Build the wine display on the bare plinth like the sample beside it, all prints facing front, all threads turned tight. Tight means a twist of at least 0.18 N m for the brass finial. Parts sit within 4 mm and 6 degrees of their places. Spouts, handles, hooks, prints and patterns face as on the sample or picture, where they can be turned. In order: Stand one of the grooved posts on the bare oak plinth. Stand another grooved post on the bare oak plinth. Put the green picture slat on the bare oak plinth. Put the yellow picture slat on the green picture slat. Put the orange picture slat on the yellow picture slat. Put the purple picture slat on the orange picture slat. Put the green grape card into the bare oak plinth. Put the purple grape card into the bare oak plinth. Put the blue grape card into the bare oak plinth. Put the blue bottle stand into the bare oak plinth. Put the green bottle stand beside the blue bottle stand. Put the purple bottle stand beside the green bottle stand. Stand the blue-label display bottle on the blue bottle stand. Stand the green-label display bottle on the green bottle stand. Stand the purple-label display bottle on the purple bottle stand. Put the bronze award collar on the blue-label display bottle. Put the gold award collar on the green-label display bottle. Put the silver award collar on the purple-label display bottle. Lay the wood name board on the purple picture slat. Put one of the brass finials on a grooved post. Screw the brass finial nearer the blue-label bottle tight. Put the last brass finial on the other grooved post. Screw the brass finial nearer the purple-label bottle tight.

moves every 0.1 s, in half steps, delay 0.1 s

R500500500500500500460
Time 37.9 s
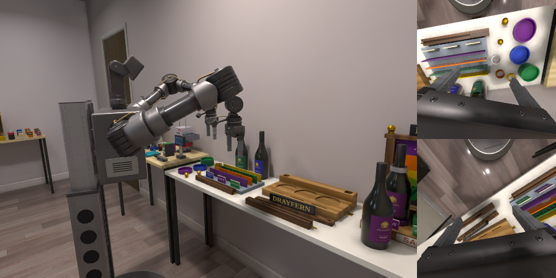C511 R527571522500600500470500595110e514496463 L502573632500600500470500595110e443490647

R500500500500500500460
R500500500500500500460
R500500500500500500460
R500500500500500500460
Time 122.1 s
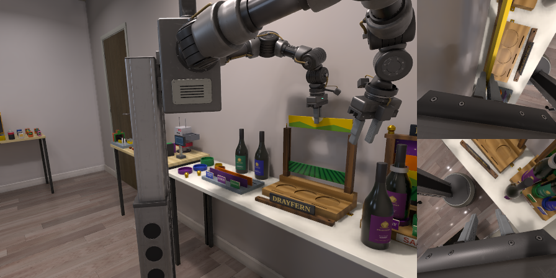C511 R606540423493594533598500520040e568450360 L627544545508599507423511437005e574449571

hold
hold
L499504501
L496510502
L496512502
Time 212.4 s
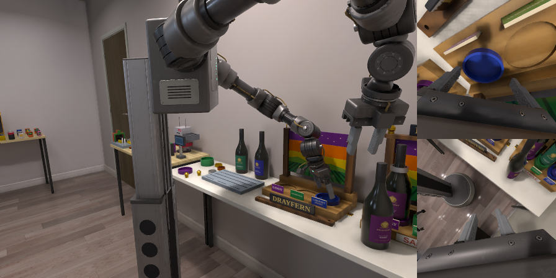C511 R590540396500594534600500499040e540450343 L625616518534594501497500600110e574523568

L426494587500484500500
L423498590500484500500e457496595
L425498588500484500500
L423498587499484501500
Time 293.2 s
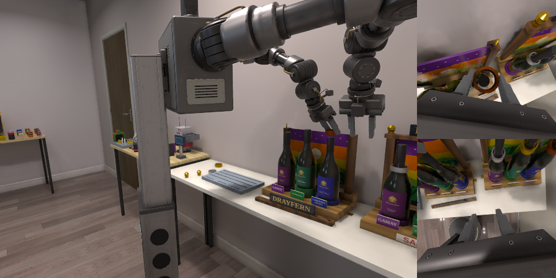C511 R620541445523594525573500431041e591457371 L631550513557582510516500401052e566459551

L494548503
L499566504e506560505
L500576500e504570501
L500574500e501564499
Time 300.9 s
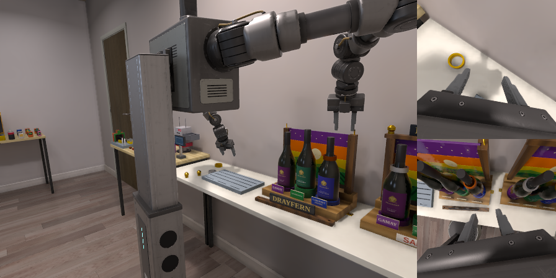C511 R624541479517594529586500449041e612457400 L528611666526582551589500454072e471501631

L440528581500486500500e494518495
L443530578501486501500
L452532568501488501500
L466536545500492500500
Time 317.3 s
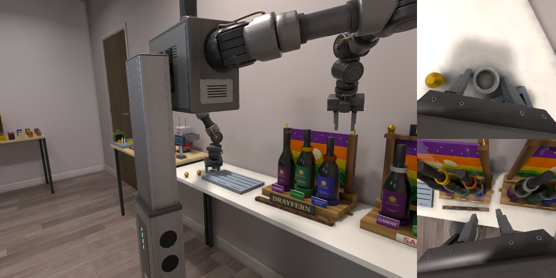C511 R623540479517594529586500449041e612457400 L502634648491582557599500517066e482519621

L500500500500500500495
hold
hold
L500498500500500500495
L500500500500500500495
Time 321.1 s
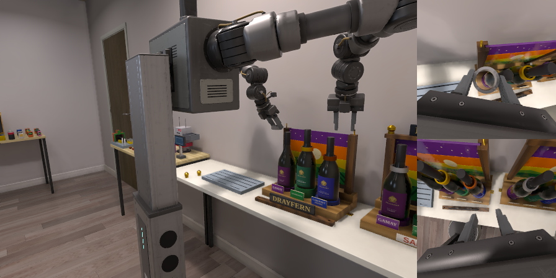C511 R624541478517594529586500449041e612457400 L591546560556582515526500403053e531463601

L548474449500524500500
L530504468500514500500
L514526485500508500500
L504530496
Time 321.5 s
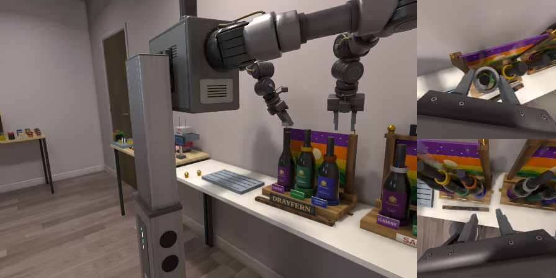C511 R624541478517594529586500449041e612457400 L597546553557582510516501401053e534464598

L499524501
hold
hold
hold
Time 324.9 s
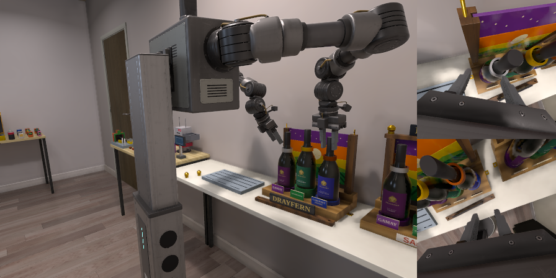C511 R612562486507600504545500411035e618468431 L582566565552585512522500403066e523478611

R472544521493534516500 L430488591496486513500e431468558
R472544518496534516500 L430486588496486513500
R474542516496534516500 L432488587496488513500
R472544518498536517500e496536521 L430488588496488513500
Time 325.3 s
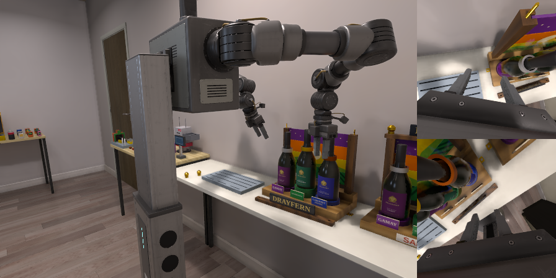C511 R606571490496600499521500402035e617476438 L567564584543589513531499405066e507473623

R472542521499536516500 L432488587496488513500
R472544521499534516500 L433488585496488513500
R474544522502534516500 L445490569497490511500
R475544520502534516500 L462492549499492507500
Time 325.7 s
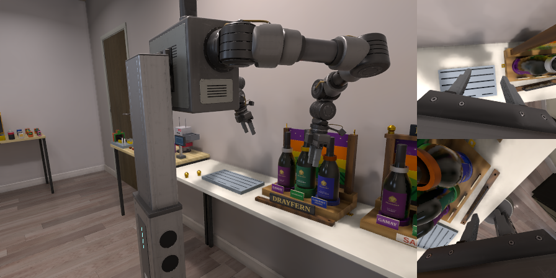C511 R600582495482598501493500400035e616484441 L552561603533593514540500408066e490469632

R475542520503534517500 L482496522
R474544522503536517500 L495498506
R475544523505536515500
R474542525507534515500
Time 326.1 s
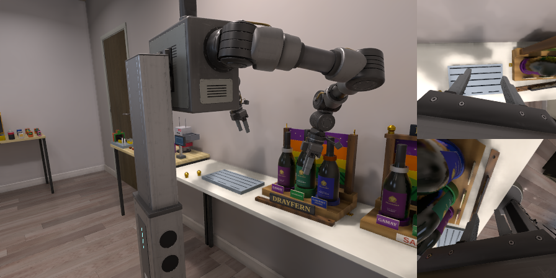C511 R595590499473596508471500404035e614494440 L550561606531594515542500409066e486469633

R475542523507534515500
R475542523509534514500
R475542523509536514500
R475542523509536514500 L500500500
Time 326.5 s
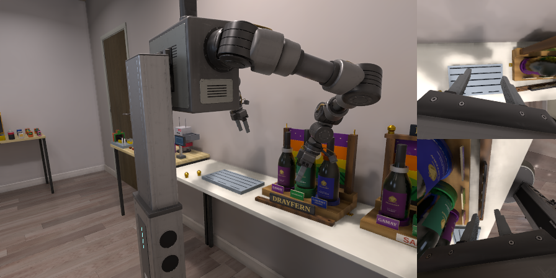C511 R590599504467592520448500414035e611505436 L550561606531594515542500409066e487469633

R478542523510534512500
R479544522510530510500
R488546516507520507500
R493542507504510504500e486526503
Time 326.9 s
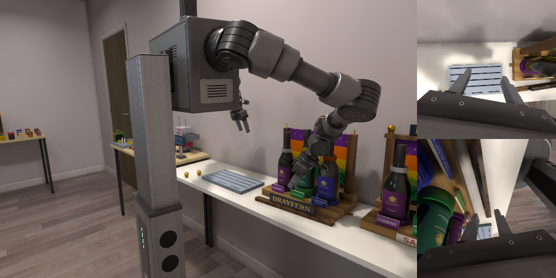C511 R586608509465587534430500429035e607515433 L550561606531594515542500409066e487469633

R497528503
hold
hold
hold
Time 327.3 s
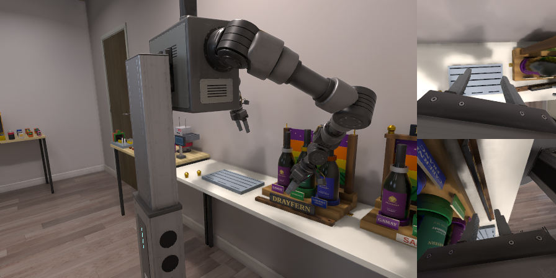C511 R585613510465587536428500430035e606517433 L550561606531594515542500409066e487469633

hold
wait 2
R501510501
R500522503
R499536501
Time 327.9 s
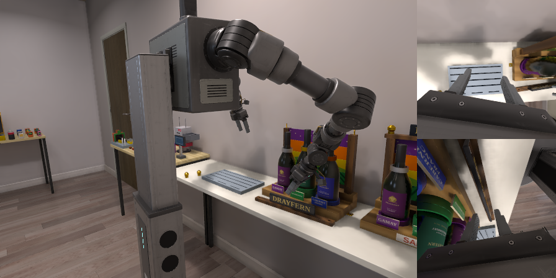C511 R585615510465587536428500430035e605518434 L550561606531594515542500409066e487469633

R499546501
R499550501
R500548500
R500538500
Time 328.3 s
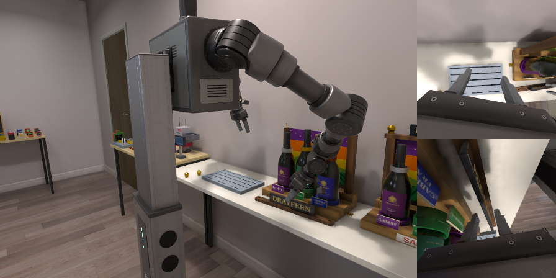C511 R585624510465586536428500430035e601524438 L550561606531594515542500409066e487469633

R500526500500500497500
R500512500
hold
hold
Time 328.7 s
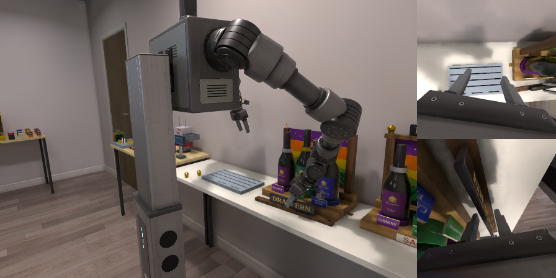C511 R585628510466587536428500430035e600526440 L550561606531594515542500409066e487469633

R500498500500500500495
hold
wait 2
R500500500500500500495
hold
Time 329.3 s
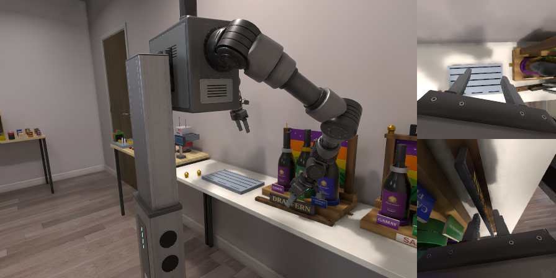C511 R585628510466587536428500430025e600525439 L550561606531594515542500409066e487469633

R500500500500500500495
hold
R500500500500500500495
hold
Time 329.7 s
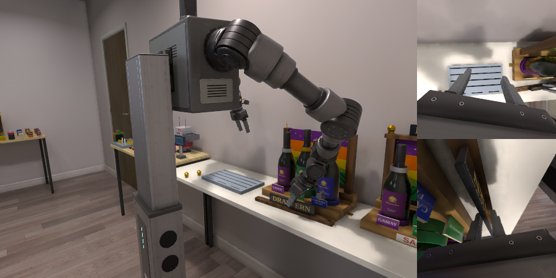C511 R585628510466587536428500430015e600525440 L550561606531594515542500409066e487469633

R499500499500500500495
hold
R500500500500500500497
hold
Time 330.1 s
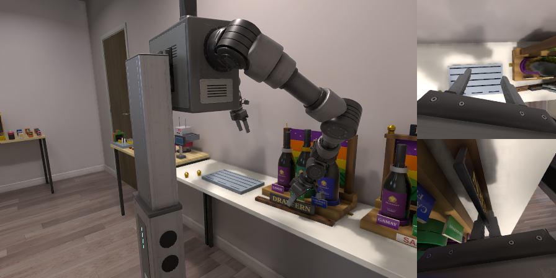C511 R585628510466587536428500430007e600526439 L550561606531594515542500409066e487469633

R500496500
R500472500
R501442501500500500497
R507412507500502500505
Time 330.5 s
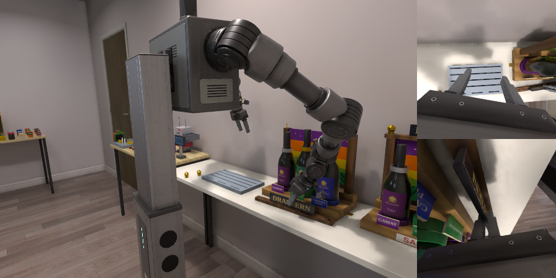C511 R585622510466587536428500430007e602523437 L550561606531594515542500409066e487469633

R514394511
R519388515e536434488
R520390519e534432496
R522390523500502500500e530434501
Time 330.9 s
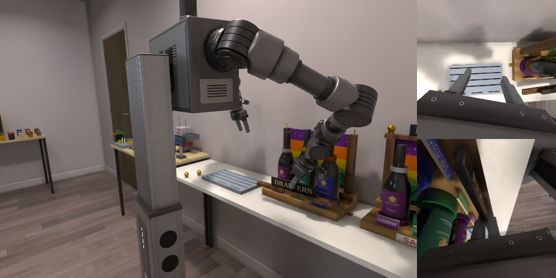C511 R588603513466587536428501431007e609510434 L550561606531594515542500409066e487469633

R523392522e526438502
R523392522e521438504
R522392521499502501500e520434508
R523388522
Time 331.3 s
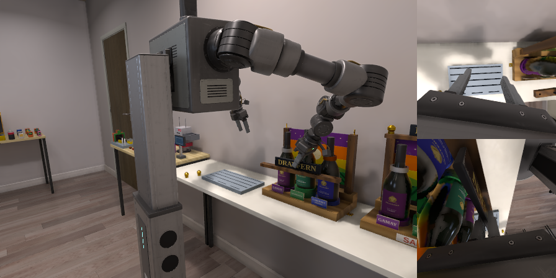C511 R594577518467587536426500432007e614497434 L550561606531594515542500409066e487469633

R523392522500502500500
R522392523
R523392522500502500500
R523388522
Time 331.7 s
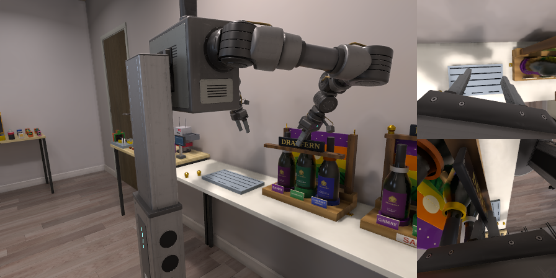C511 R598558522468587537426501433007e617483436 L550561606531594515542500409066e487469633

R523392522500502500500
R526398525500502500500
R532408530e501434528
R539428537500502500500e494440538
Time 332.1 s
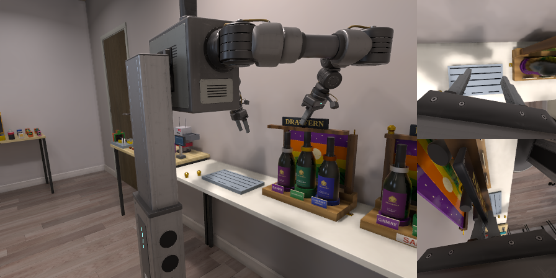C511 R603536526468587537425500434007e617470441 L550561606531594515542500409066e487469633

R548446545 Le504490498
R557470554500502500500
R565488559
R567510560499504499500
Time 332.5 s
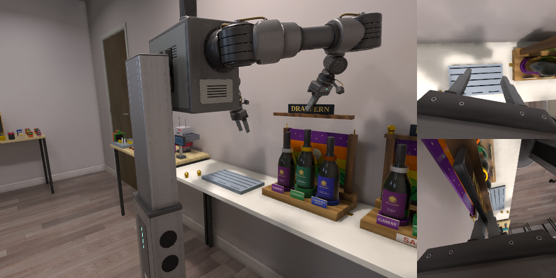C511 R614526536468587537424500435007e614462455 L550561606531594515542500409066e487467632

R562526559
R545538543
R525544523
R510542507
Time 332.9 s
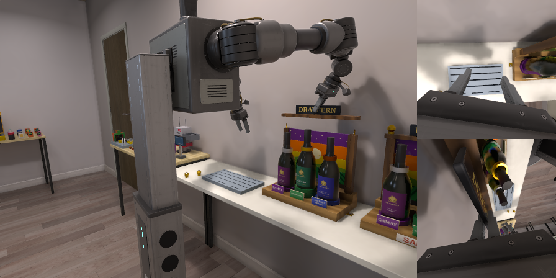C511 R625533547469588537423500436007e607463472 L550561607531594515542500409066e487468632

R504532498
R501516496
hold
hold
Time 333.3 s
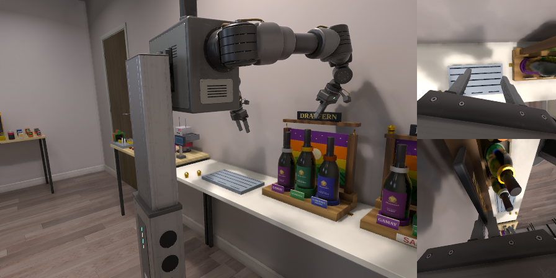C511 R626537547469588537423500436007e607466473 L550561606531594515542500409066e487468632

hold
hold
hold
hold
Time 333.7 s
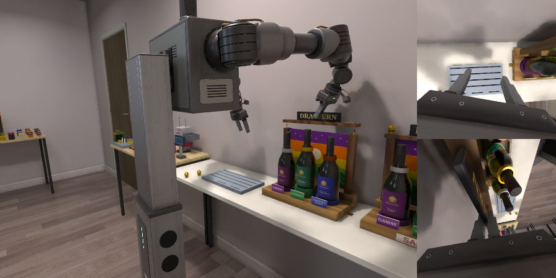C511 R626537547469588537423500436007e607466473 L550561606531594515542500409066e487468632

hold
R499504501
R499510504
R499512504
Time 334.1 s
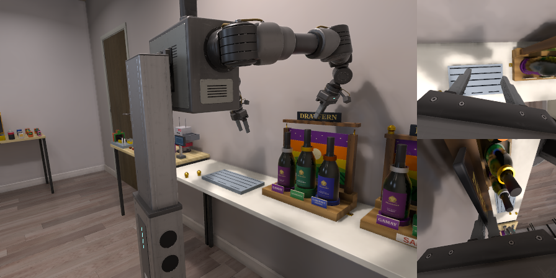C511 R626538547469588537423500436007e607467473 L550561606531594515542500409066e487468632

R499510501
R500506497
R501504496
R503502497501500501500
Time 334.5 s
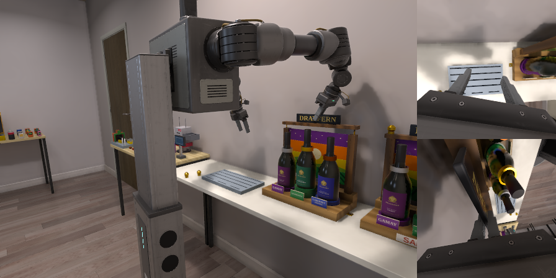C511 R626540547469588537423500436007e607468474 L550561606531594515542500409066e487468632

R501504499
R500508500501500501500
R499512499
R499508499503500500500
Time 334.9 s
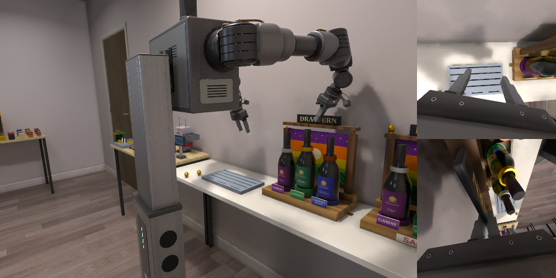C511 R626542547468587538423500436007e607470474 L550561606531594515542500409066e487468632

hold
hold
hold
hold
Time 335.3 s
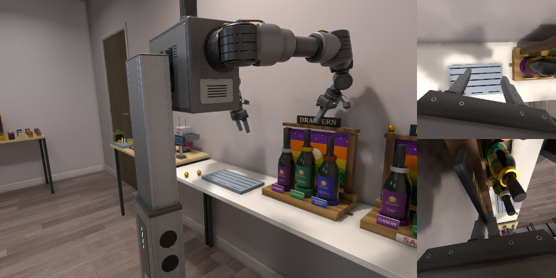C511 R626543547468587539423501436007e607470472 L550561606531594515542500409066e487468632

R500510503
R500518503
R500518503
R501510501
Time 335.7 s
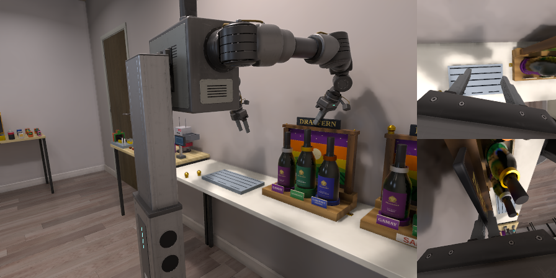C511 R626545548468587539423500436007e607472474 L550561606531594515542500409066e487468632

hold
hold
hold
R500506500499502501537
hold
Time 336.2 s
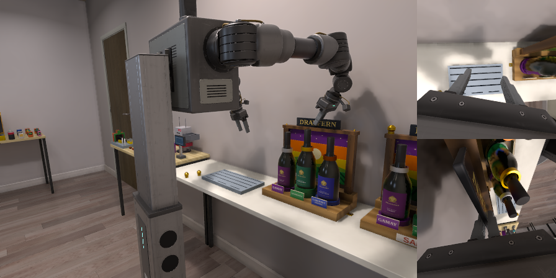C511 R626545548469587539423501436007e607472474 L550561606531594515542500409066e487468632

hold
hold
hold
hold
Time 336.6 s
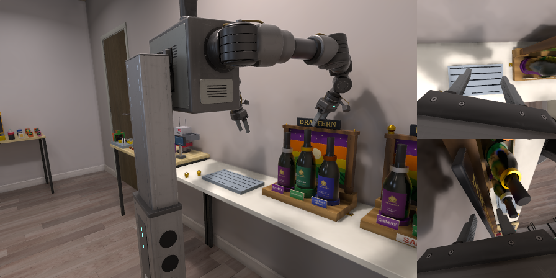C511 R626546548468587538422500437044e607472474 L550561606531594515542500409066e487468632

hold
hold
R500498500
R500488500
R500472500
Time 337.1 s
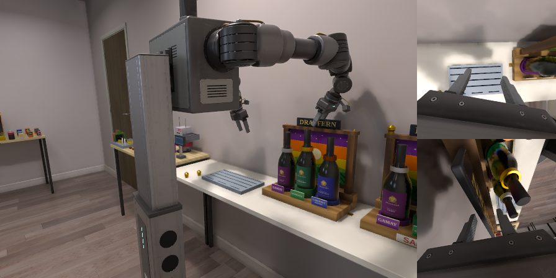C511 R626545548468587538422500437044e607472474 L550561606531594515542500409066e487468632

R499450499
R499436499
R499444499
R500460500
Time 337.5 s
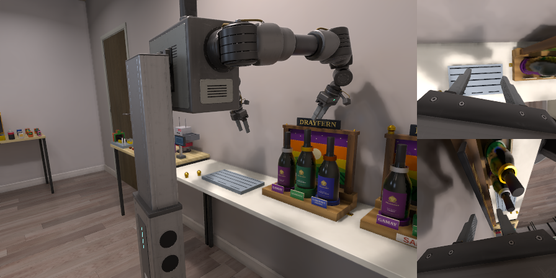C511 R626536548469587539422500437044e607465473 L550561606531594515542500409066e487468632

R500480500
hold
hold
hold
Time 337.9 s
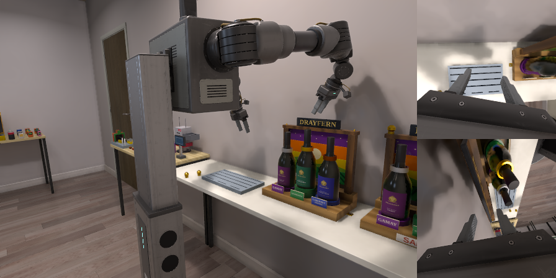C511 R626532548469587539422500437044e607463473 L550561606531594515542500409066e487468632

B495500506
B485500517
B473499531
R487494499501498499500 L487496499 B463499544
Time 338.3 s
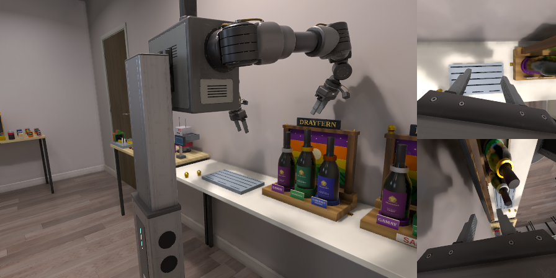C511 R622533550467587537424499435044e602463476 L544561606530594515544501410066e475468630

R483490500 B454498554
R486492498 B447497562
R491494497 L493496496500498500500 B440496570
B436496573
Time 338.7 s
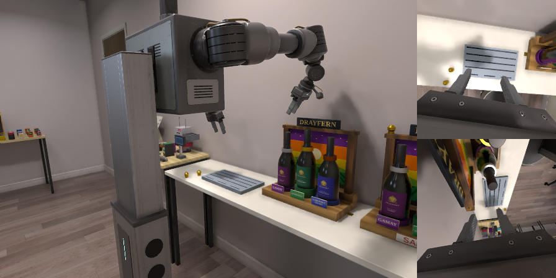C511 R589532563461587531437500422044e582463487 L502561605528594520559500419066e429468615

B434495575
R503500497 B432495578
B433495577
B436496572
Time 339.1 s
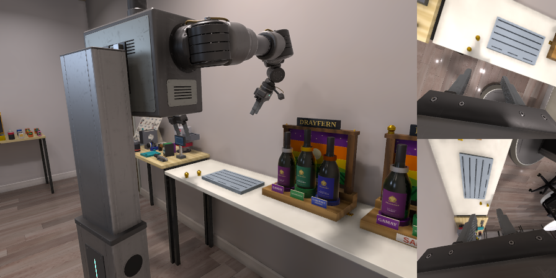C511 R538532570454587521459500409044e554463494 L444561588521594527578500437066e376468584

B442496567
B447497560
B456497550
R510504504 B465498539
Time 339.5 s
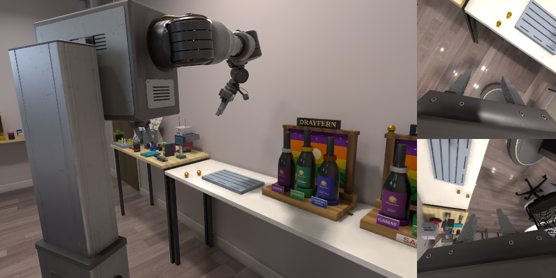C511 R501531566452587512476500403044e531463495 L405560567516594530588500453066e340468551

R507504504 L507502504 B475499528
R507504504 B486499514
R509504503 B497499506
L509502505 B508499506
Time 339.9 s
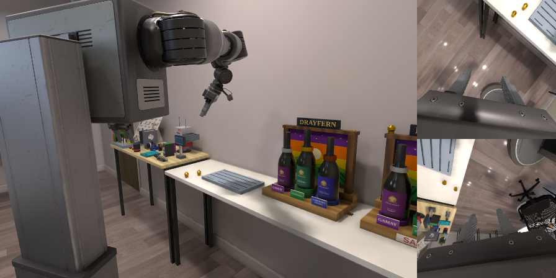C511 R491531563451587510481501402044e525463494 L395560559515594531590500457066e331468540

B518499511
B527500519
B536500525
L493504504 B544501529
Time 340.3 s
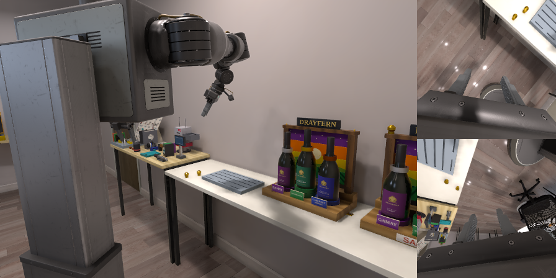C511 R491532573450586509484501401044e525464507 L396560566513594532592501460066e331467547

R496502504 B550501531
B557502535
B562502536
B565502537
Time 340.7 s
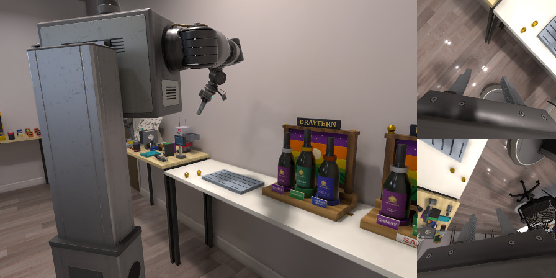C511 R482532603450587503494500400044e524464539 L387561588510594533595500469066e326468560

B566502537
L497500500 B567503539
B565503538
B562503535
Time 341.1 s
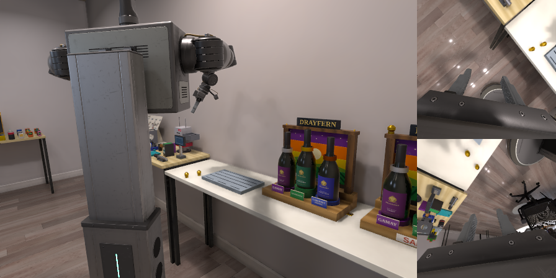C511 R471532633450586498504500400044e518464576 L379561608507594533598500478066e319468576

B558502531
B554502529
B547502525
B538502521
